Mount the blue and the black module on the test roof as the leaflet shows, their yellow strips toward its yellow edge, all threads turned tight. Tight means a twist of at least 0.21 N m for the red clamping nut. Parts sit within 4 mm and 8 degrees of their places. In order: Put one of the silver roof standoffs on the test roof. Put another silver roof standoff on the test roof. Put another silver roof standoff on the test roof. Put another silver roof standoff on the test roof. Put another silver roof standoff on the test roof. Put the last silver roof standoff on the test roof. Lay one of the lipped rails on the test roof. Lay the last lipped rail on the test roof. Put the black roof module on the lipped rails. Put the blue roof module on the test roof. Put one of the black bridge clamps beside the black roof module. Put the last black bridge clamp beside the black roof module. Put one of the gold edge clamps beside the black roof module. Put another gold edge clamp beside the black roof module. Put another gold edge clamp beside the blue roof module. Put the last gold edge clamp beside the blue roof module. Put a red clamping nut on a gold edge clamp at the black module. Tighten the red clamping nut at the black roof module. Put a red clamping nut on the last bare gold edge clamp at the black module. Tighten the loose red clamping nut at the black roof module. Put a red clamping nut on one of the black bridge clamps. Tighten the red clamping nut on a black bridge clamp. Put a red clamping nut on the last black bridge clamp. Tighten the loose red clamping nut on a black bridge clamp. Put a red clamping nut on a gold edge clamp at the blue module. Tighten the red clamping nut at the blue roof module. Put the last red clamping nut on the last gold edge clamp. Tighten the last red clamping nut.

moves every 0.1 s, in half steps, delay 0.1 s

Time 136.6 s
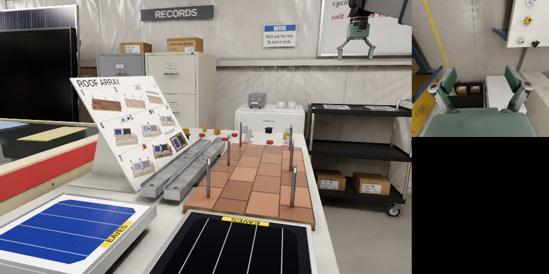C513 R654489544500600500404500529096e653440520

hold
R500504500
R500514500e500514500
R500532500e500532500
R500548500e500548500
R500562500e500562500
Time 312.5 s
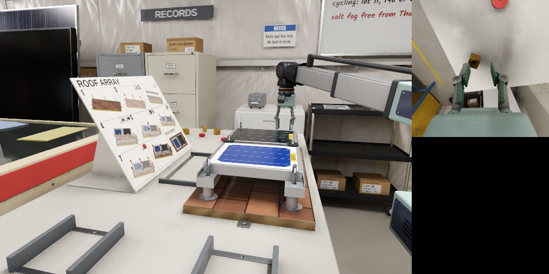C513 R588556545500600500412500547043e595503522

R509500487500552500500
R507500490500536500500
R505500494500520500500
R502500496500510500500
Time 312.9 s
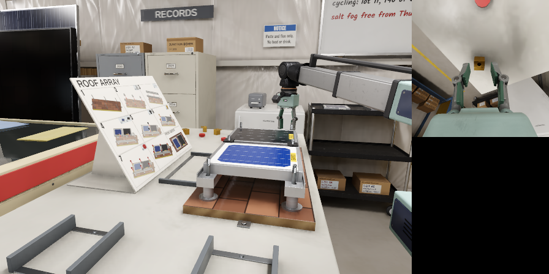C513 R590556543500600500431500572043e597503519

hold
hold
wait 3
R500508500
R500516500500502500500
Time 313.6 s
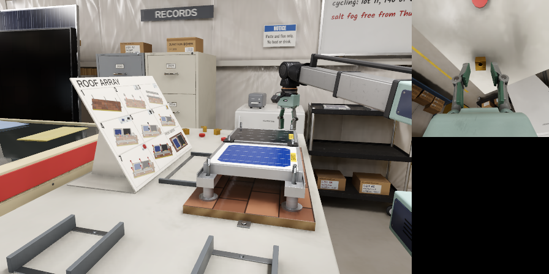C513 R590556543500600500434500575043e597503519

R500528500
R500536500
R500534500500502500500
R500528500
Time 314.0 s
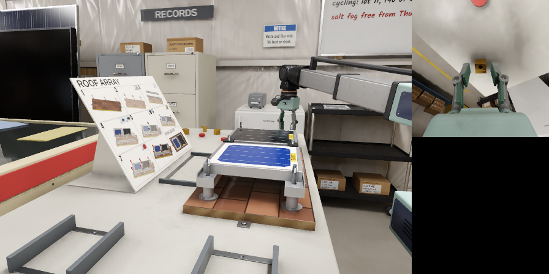C513 R590560543500600500435500576043e597506519

hold
hold
R500502500
R500500500500500500472
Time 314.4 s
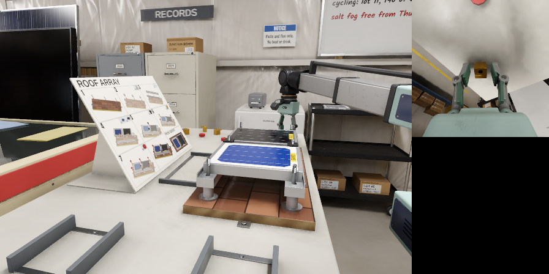C513 R590563543500600500435500576043e597509519

hold
hold
hold
hold
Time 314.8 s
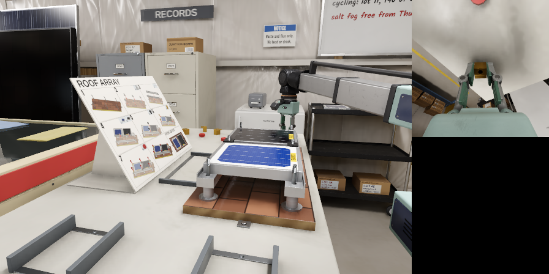C513 R590563543500600500435500576025e597509519

hold
R500478500
R499454497500498500500
R498426490500484500500
R495416479500464500500
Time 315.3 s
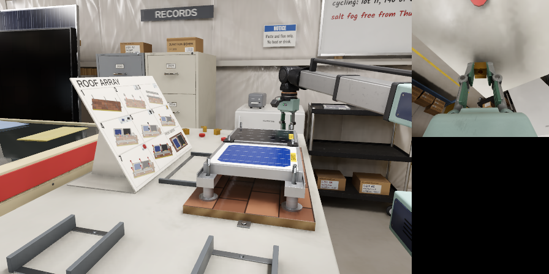C513 R590559542500600500435500576025e597507519

R490424463500432500500
R485440445500402500500
R482454434500382500500
R481460427500372500500
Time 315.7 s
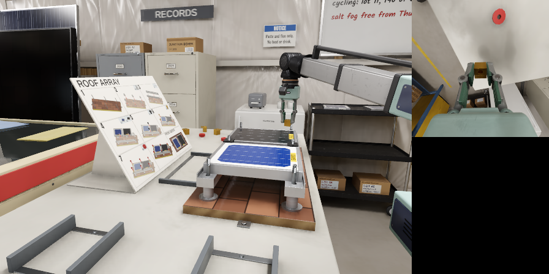C513 R588547536500600500410500544025e596496514

R481462427500368500500
R481462427500366500500
R481462427498366499500
R481464427498366499500
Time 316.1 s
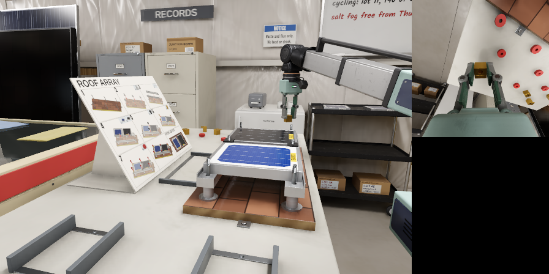C513 R585541524500600501404500471025e594491502

R482468426498366499500
R481474427500366500500
R481480427500366500500
R481486427500366500500
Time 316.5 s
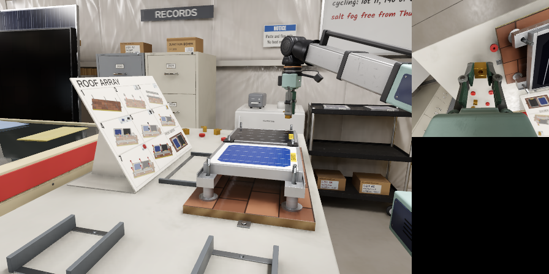C513 R582535512500600500452501413025e591486491

R481494427498366499500
R481498427498366499500
R481500427497366501500
R481502427499366502500
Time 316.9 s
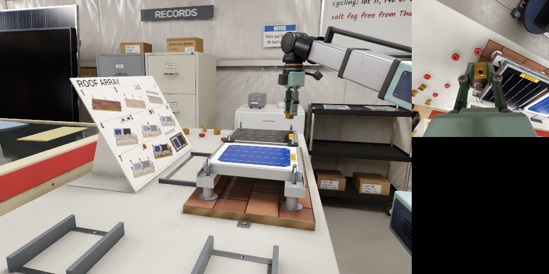C513 R579534500501600500526500403025e589485479

R481502427499368502500
R484502431500376500500
R486502443500400500500
R491502461500428500500
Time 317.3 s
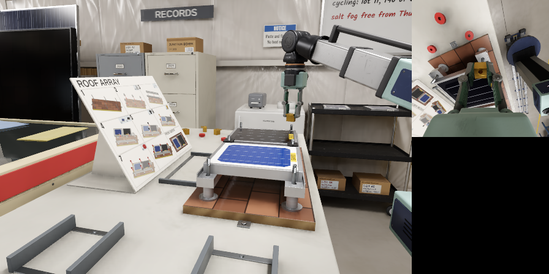C513 R576535488500600500584500446025e587486468

R494500477499456502500
hold
R498500495500490500500
hold
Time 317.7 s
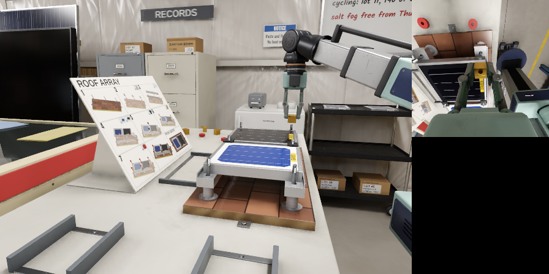C513 R575535484500600500595500469025e586486463

R500500500
hold
hold
R502500505
R504502513
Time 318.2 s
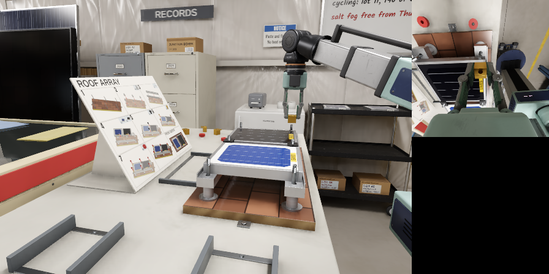C513 R575535484500600500595500470025e586486463

R505502516
R505502516
R503504511
R501508507
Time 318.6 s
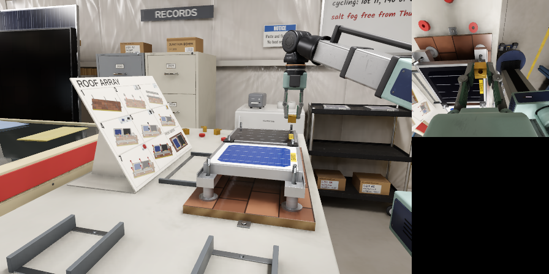C513 R576535486500600500595500470025e587486465

R501510503
R500510500
R500510500
R500510500
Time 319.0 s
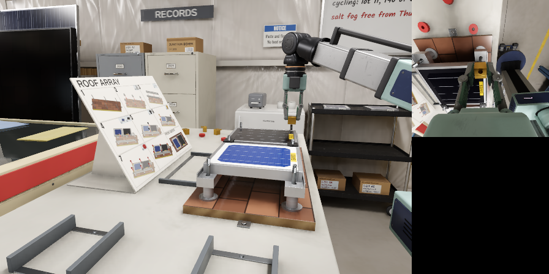C513 R576537487500600500595500470025e587487466

R499510502496498498500
R499512502493498496500
R497512505489500495500
R497512505489500495500
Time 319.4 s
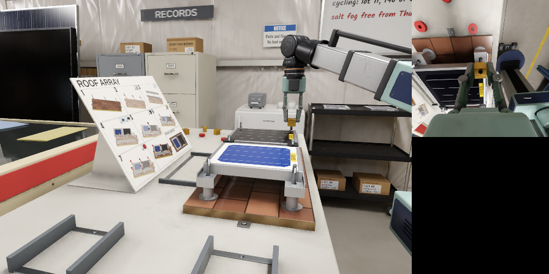C513 R576538487501600498596498471025e586489467

R497512505
R499512502
R499512502
R499510502
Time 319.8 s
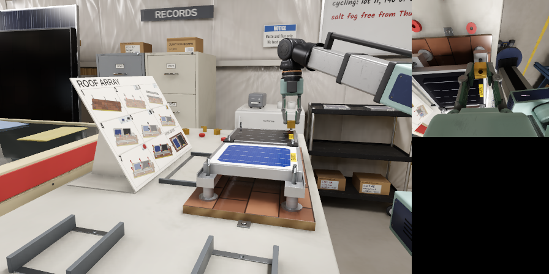C513 R575540487503600494595495471025e585490470

R500510500504500502500
R501508498505500503500
R501506498505500503500
hold
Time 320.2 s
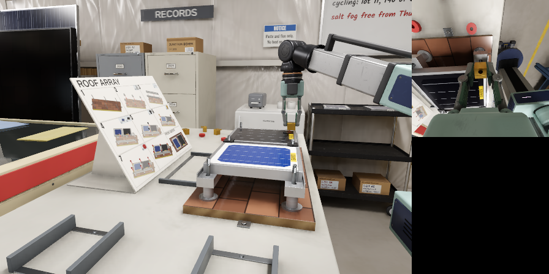C513 R575542487502600495596496471025e585492469

hold
hold
R500504500504500502500
R501508498505500503500
R501514498507500504500
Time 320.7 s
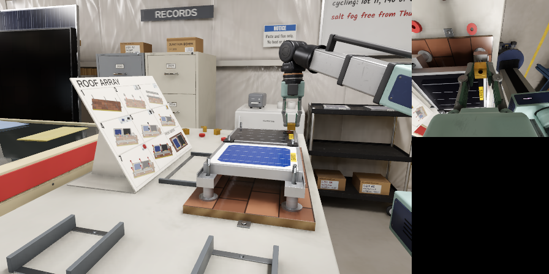C513 R576542487502600497596497471025e586492468

R502518496
R501520498504500502500
R501518498502500501519
R500512500
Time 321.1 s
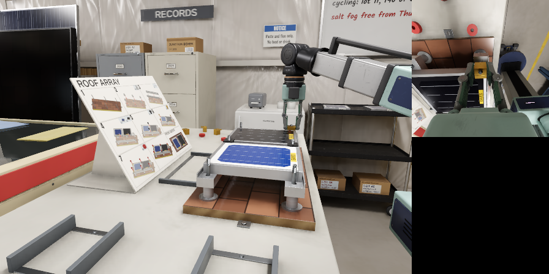C513 R576545487500600500596500471025e587494466

hold
hold
R500502500
hold
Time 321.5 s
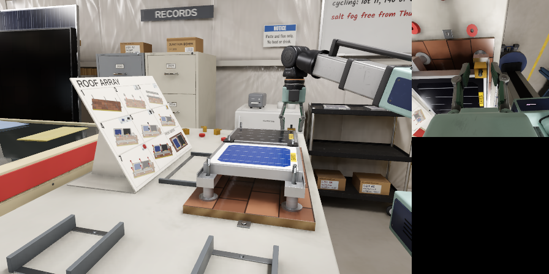C513 R576546487500600500596500471044e587496465

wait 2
R500480500
R498462504500502500500
R489446517500512500500
R476446533500524500500
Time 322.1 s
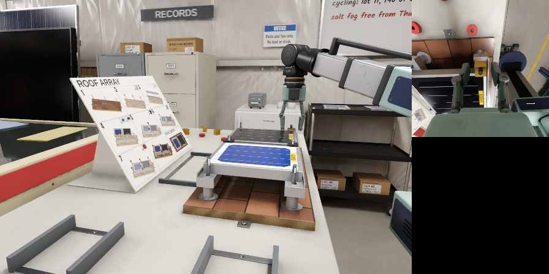C513 R576544487500600500596500470044e587494466

R462462557500540500500
R448480575500552500500
R442492587500560500500
R436498593500564500500
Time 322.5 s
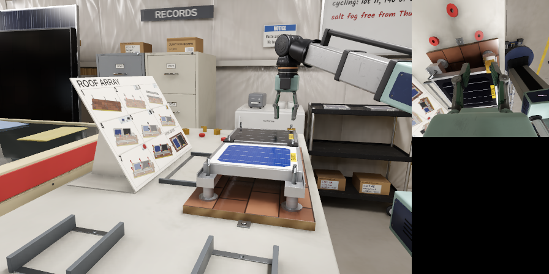C513 R571537495500600500588500453044e582487473

R435500595500566500500
R435500595500566500500
R435500595500566500500
R435500595500566500500
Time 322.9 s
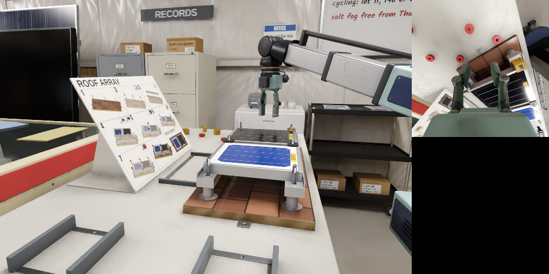C513 R560537510500600500565500424044e571486489

R434500597502566501500
R434500597502566501500
R435500595502566501500
R434502594500566500500
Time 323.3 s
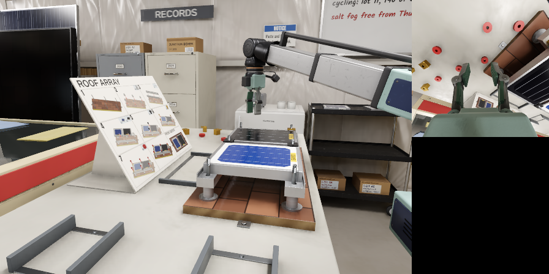C513 R549537526500600500532500405044e561486505

R434506594500566500500
R434514594500566500500
R435526595500566500500
R435538595500568500500
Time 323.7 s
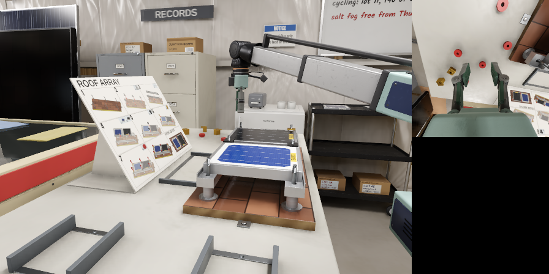C513 R538537542500600500494500400044e550486521

R435550595502566501500
R435560595502566501500
R437568591502564501500
R443568585500560500500
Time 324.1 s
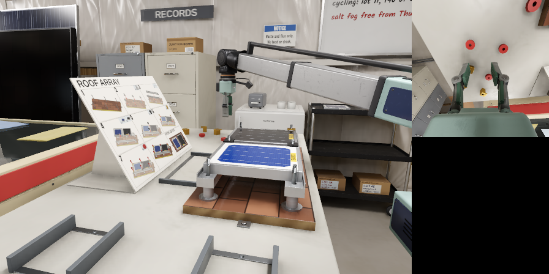C513 R527545557500600500457500410044e540492536

R454556567500546500500
R467540546500532500500
R482522527502518501500
R491512513502510501500
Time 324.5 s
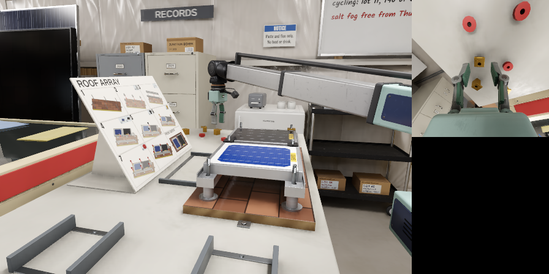C513 R519555570500600499433500426044e531501548

hold
R499502502500502500500
hold
hold
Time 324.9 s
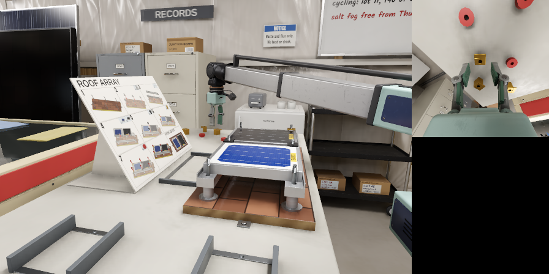C513 R518556571500600500430500429044e530502550

hold
R500508500
R500516500
R500528500
R500536500
R500534500
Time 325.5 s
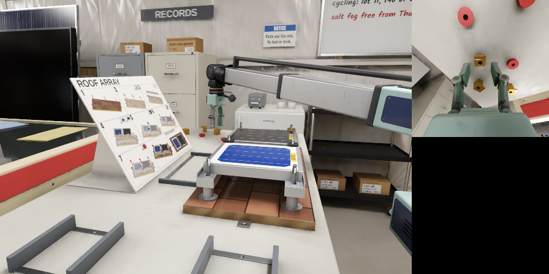C513 R518559571500600500430500429044e530504550

R500528500
hold
hold
hold
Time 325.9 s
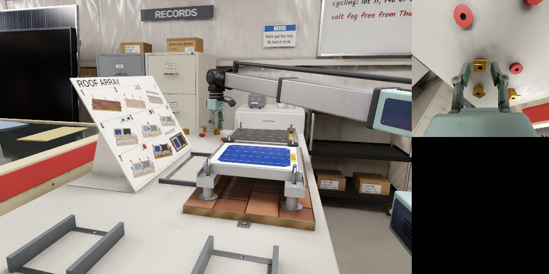C513 R518563571500600500430500429044e530509550

R500500500500500500472
hold
hold
hold
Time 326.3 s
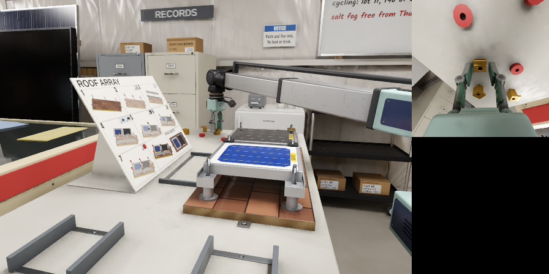C513 R518564571500600500430500429026e530509550

hold
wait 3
R500478500
R501454498
R503428490500504500500
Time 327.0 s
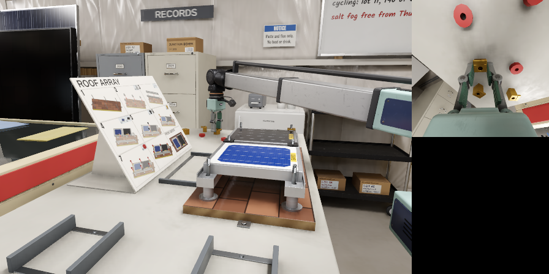C513 R518562571500600500430500429025e530508550

R508416475500510500500
R515424449500524500500
R521440425500534500500
R525454407500544500500
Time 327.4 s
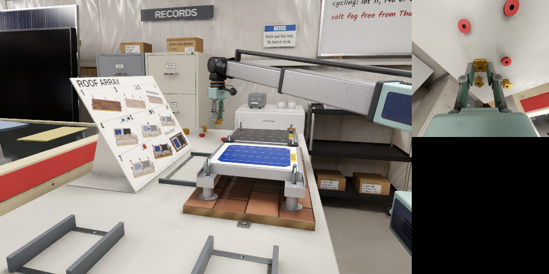C513 R519549566500600500424500435025e532497547

R528460397500548500500
R530460394500550500500
R530460394500550500500
R530462394498550499500
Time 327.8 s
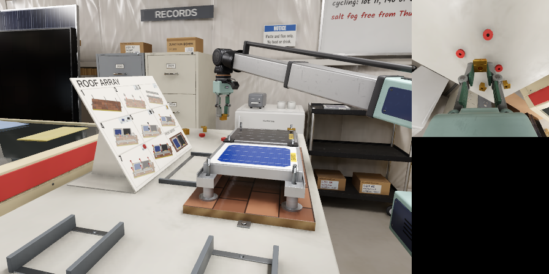C513 R524542550500600501409500458025e536491531

R530464394498550499500
R530468394500550500500
R530472394500550500500
R531482392500550500500
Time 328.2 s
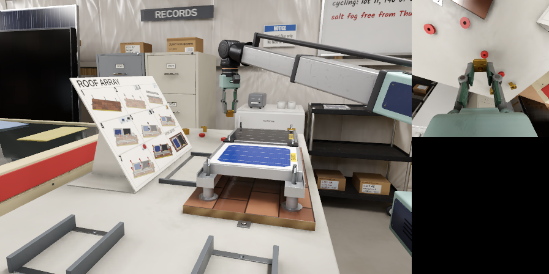C513 R529536532500600500401500485025e542486514

R528488393498550499500
R529494396498548499500
R528498402500546500500
R522502422499538502500
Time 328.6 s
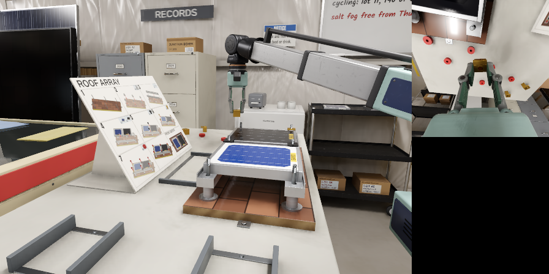C513 R534534514500600500401500514025e547484496

R516502443499526502500
R508500466500516500500
R505500482
R502500492500504500500
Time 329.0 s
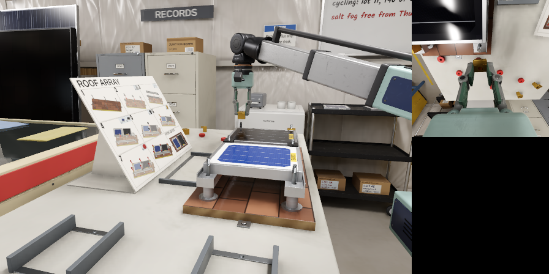C513 R536535505500600500404500529025e551484486

R501500498
hold
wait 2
R497500489
R493502478
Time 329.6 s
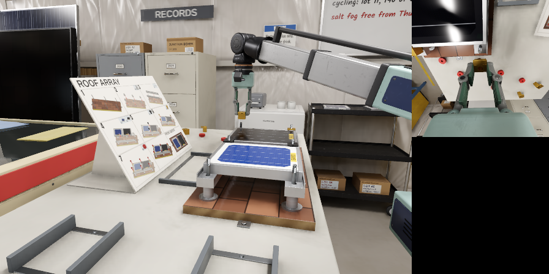C513 R537535504500600500404500530025e551484485

R492502471
R491502473
R494504481
R497508489
